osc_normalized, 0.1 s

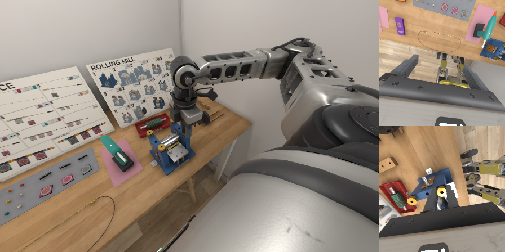R 335 -233 132, 0 0 -100, -99 14 0, 21. L 342 207 351, 0 0 -100, 0 -100 0, 110. Base. Head -40 46. Camera 102 -52 467, 53 -45 -72, -64 -77 0

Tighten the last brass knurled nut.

[0.000, 0.000, 0.000, 0.000, 0.000, 0.306, 0.34, 0.000, 0.000, 0.000, 0.000, 0.000, 0.000, -1.00, 0.000, 0.000, 0.000, 0.000, 0.000]
